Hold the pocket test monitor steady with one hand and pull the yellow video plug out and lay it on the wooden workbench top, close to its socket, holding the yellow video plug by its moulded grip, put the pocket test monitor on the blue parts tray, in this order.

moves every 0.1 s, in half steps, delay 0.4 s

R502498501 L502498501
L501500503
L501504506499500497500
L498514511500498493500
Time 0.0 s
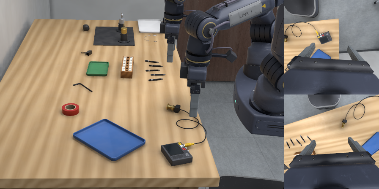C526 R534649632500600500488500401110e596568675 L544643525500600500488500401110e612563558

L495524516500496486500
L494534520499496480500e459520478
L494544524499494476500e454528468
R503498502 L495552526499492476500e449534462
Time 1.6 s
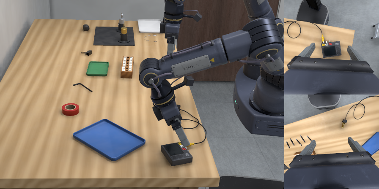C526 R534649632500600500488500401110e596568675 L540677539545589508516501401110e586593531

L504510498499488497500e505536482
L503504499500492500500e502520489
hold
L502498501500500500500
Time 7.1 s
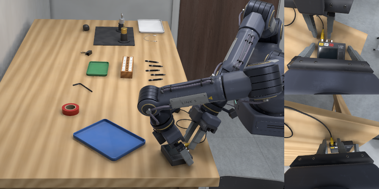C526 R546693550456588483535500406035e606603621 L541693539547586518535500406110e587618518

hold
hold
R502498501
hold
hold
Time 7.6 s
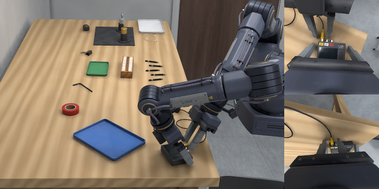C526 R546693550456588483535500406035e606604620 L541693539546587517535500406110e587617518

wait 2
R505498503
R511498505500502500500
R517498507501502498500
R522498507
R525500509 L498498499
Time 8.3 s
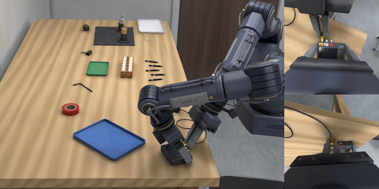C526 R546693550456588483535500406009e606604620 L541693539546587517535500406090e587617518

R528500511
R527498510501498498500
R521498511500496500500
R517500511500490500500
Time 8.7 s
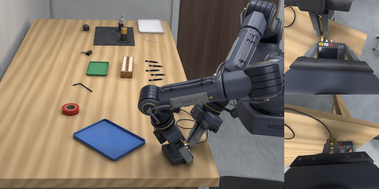C526 R548693551456588484535500406009e607603621 L542693540547586517534500406090e587617518

R513502513500482500500
R507502514500478500500
R504502512499478502500
R503502509499484502500
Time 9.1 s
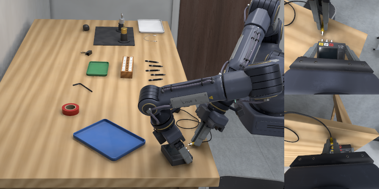C526 R552693553457589483537500407009e610599621 L541693539546587517535500406090e587617518

R503500507499490502500
R502498504500494500500
hold
hold
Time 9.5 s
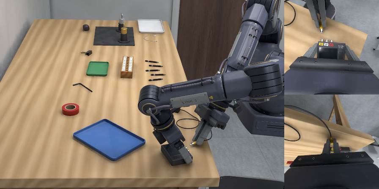C526 R553694556459588477550500413009e608595624 L541693539546587517535500406090e587617518

hold
R502500501500500500523
hold
hold
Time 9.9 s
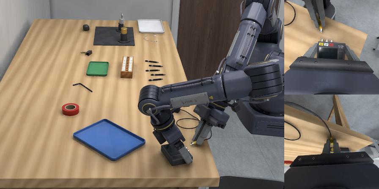C526 R554694556460588475553500415009e607594626 L541693539546587517535500406090e587617518

hold
hold
hold
hold
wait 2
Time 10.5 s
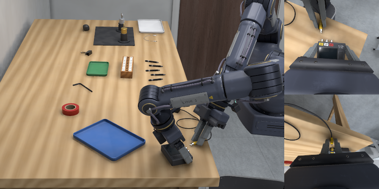C526 R554694556460588475553500415024e607595626 L541693539546587517535500406090e587617518

hold
R502478504
R502458508502500497500
R504442524503500492500
R504438545505500489500
R503444572508500488500
R502458592509500487500 L502494501
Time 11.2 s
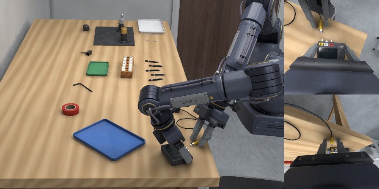C526 R554694556460589475553500415032e607594626 L541693539546587517535500406090e587617518

R501464604509500487500 L499476502500498500500
R501464608509500487500 L492454505500492500500
R503464605509500487500 L470440514500474500500
R501468597509500487500 L441438524500454500500e476494515
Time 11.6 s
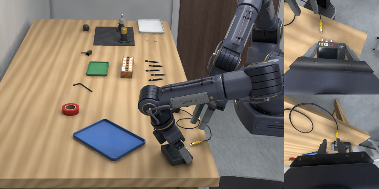C526 R554681565466592479553500415032e604584636 L541693539546587517535500406090e587617518

R502472585508500488500 L414458537500438500500e459514519
R501476575507500490500 L397482545500428500500e451526523
R502478563505500492500 L387496548500426500500e445530529
R502482549504500493500 L383498550499430502500e445528533
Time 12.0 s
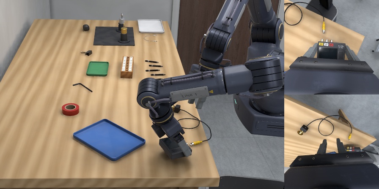C526 R553674586475596484553500415032e600574652 L538686540545587521543500410090e587614519

R503488528 L384498549501438503500e442526538
L388500544501444503500e443526544
L402506536499458502500e442530548
R502500501 L416514533499470502500
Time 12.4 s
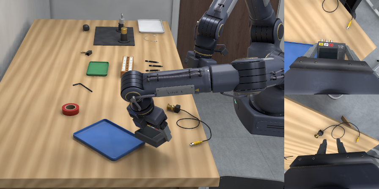C526 R552669602482598489553500415032e599569664 L517680548531586540580499440090e577618524

L435520527499484502500
L454522520499492502500
L475514512
hold
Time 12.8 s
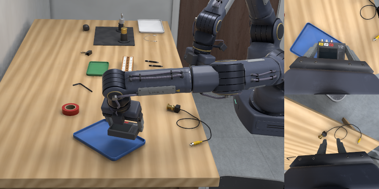C526 R552667605484598490553500415032e599568667 L494681556513587549597500476090e565623532

L503498499
hold
L502500501
L503510502
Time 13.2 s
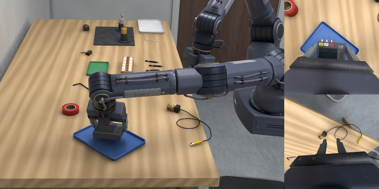C526 R552667605484598490553500415032e599568667 L483685560508587549599500484090e556629541

L504520505
L504524505
L502522504
L503516502
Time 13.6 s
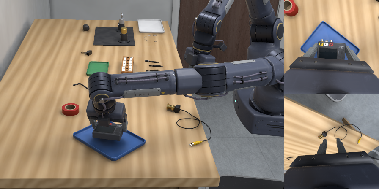C526 R552667605484598490553500415032e599568667 L483685560508587549599500484090e556629541

L503512502
hold
hold
hold
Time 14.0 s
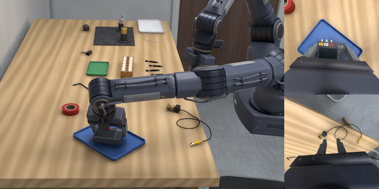C526 R552667605484598490553500415032e599568667 L483690560508587549599500484090e556631541

L502498501500500500518
hold
hold
hold
hold
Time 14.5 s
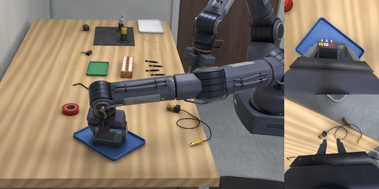C526 R552667605484598490553500415032e599568667 L483692560508587549599500484090e556632541

hold
L503488502
L502468501
L507444500
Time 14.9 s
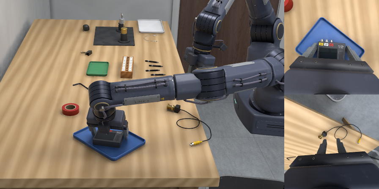C526 R552667605484598490553500415032e599568667 L483692560508587549599500484104e556632541

L516426498
L528420497e524456478
L535424497e533458471
L537436498
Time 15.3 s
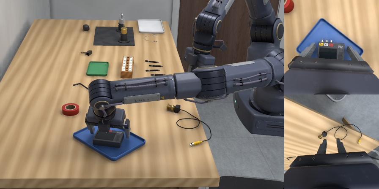C526 R552667605484598490553500415032e599568667 L483690560508587549599500484108e556631541

L531448501
L522464500
hold
L504494501
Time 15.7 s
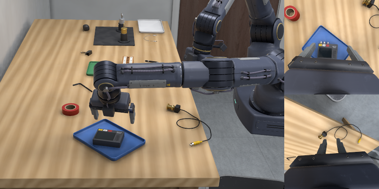C526 R552667605484598490553500415032e599568667 L488675560508587549599500484108e561622537

hold
hold
hold
hold
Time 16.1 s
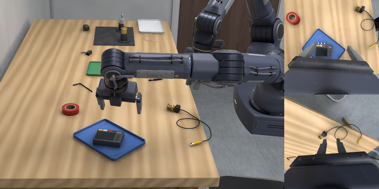C526 R552667605484598490553500415032e599568667 L492667559508587549599500484108e565616534

hold
hold
hold
hold
